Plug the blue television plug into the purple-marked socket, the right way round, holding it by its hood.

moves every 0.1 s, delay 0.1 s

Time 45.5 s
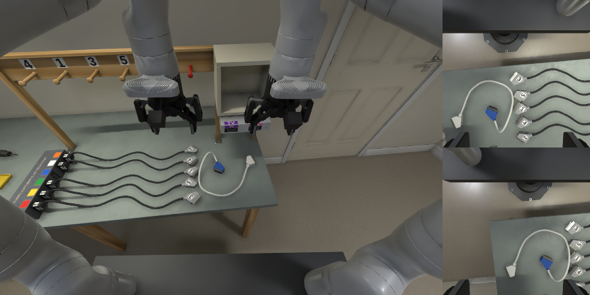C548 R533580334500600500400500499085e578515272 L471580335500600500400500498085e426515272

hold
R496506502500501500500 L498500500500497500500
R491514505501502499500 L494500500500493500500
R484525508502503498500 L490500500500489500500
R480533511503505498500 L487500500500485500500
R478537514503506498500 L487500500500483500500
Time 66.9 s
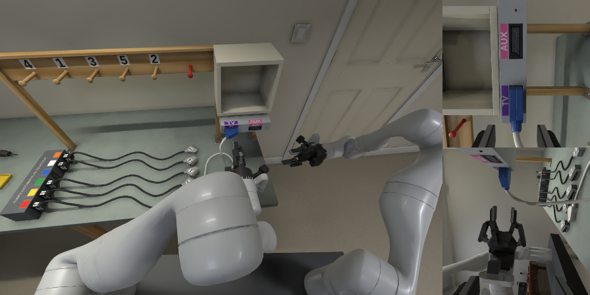C548 R568642363404491474489599505070e642583341 L514628363488500599499600500042e500554269

hold
hold
hold
hold
hold
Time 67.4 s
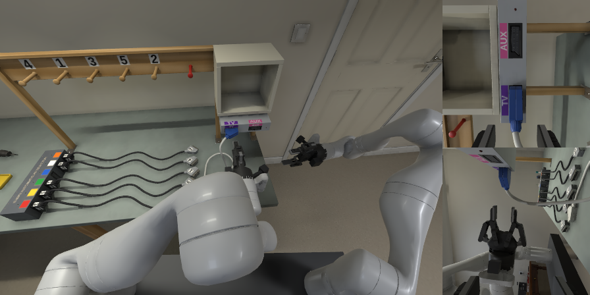C548 R568642363404491474489599505070e642583341 L514628363488500599499600500042e500554269

hold
hold
hold
hold
hold
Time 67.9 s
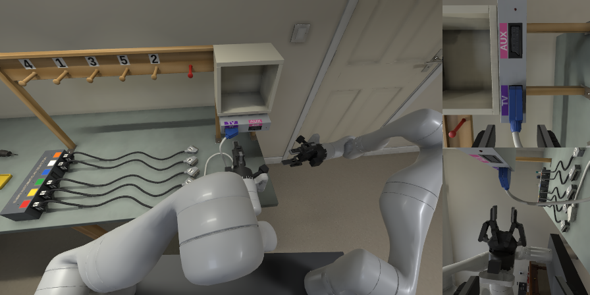C548 R568642363404491474489599505070e642583341 L514628363488500599499600500042e500554269

done
